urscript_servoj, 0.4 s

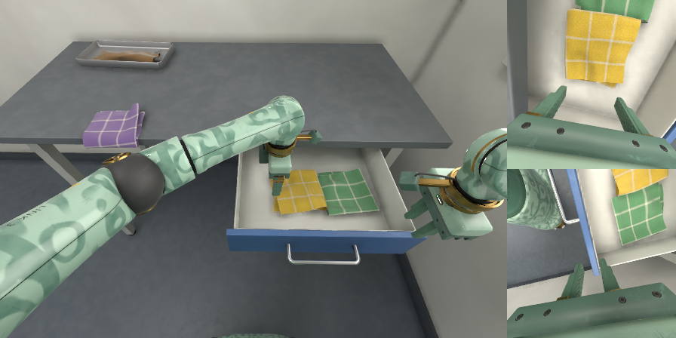R joints 105 79 -113 134 102 -89 -6, 354 -327 894, 6 0 -100, 100 -2 6, 29. L joints 71 -6 -73 61 89 -110 8, 523 -59 826, 6 0 -100, -100 -1 -6, 89. Torso joints 297. Base. Head 0 52. Camera 158 0 1325, 61 0 -79, 0 -100 0
servoj([1.8357, 1.3837, -1.9809, 2.3445, 1.7751, -1.5557, -0.1051]) # right
rq_move(187) # right
servoj([1.2416, -0.1000, -1.2736, 1.0583, 1.5557, -1.9262, 0.1352]) # left
rq_move(50) # left
set_torso([0.297])
set_base([0.000, 0.000, 0.0000])
set_head([-0.0017, 0.9078])

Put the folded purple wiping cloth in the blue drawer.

servoj([1.8356, 1.3831, -1.9811, 2.3446, 1.7747, -1.5562, -0.1041]) # right
servoj([1.2993, 0.1569, -1.2921, 1.5590, 1.5190, -2.0439, 0.3847]) # left
rq_move(79) # left
set_head([-0.0005, 0.9076])
